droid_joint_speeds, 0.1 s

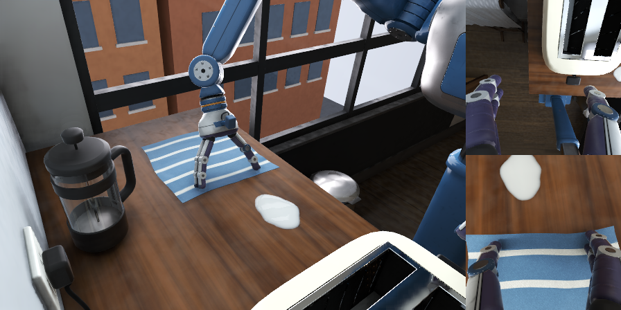R joints 126 33 91 16 -41 -36, 548 -297 17, 7 50 -87, 100 -6 4, 126, tips 0 -77 145, 12 74 147, -12 75 146. L joints 155 0 96 0 -58 90, 545 225 232, 0 0 -100, 0 -100 0, 126, tips 0 75 145, 12 -74 147, -12 -74 147. Torso joints 789. Camera 881 207 476, -47 -68 -56, -83 55 2

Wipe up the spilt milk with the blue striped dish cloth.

[0.03, -0.30, 0.26, 0.37, 0.14, -0.24, 0.06, 0.000, 0.011, 0.001, 0.000, 0.000, 0.000, 0.000, 0.000, 0.000, 0.00, -0.02, -0.01, 0.02, -0.01, 0.00, 0.00, 0.000, 0.000, 0.000, 0.000, 0.000, 0.000, 0.000, 0.000, 0.000, 0.000]
